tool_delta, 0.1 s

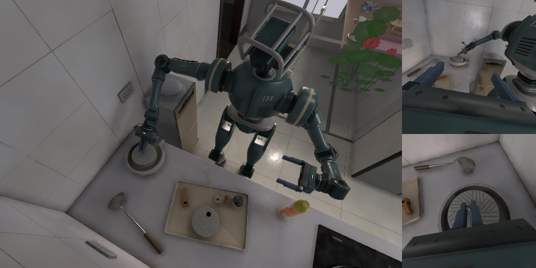R -344 963 486, -31 64 -70, -91 0 41, 11. L 341 749 287, -90 7 43, 44 11 89, 110. Base. Camera 1101, 0 85 52, 100 0 0

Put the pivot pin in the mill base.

R492500506500499500489 L500500500 B500500500
